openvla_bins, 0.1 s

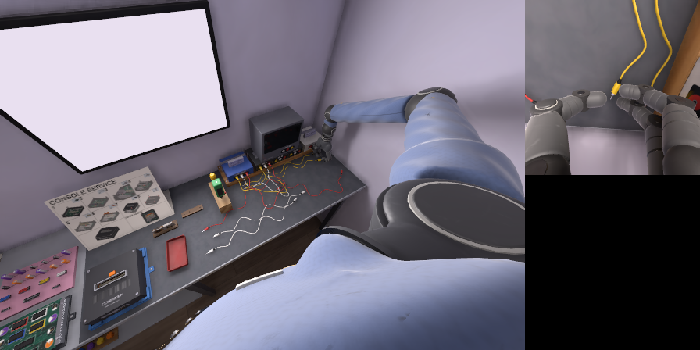R 408 -121 1220, 10 57 81, -50 -68 54, 17, tips 0 -21 159, 15 19 160, -15 19 178. Base. Head -29 52. Camera 927, 0 -62 -79

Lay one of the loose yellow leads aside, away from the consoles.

127 128 128 128 143 147 29 128 128 128 128 128 128 128 128 128 128 128 128 128 128
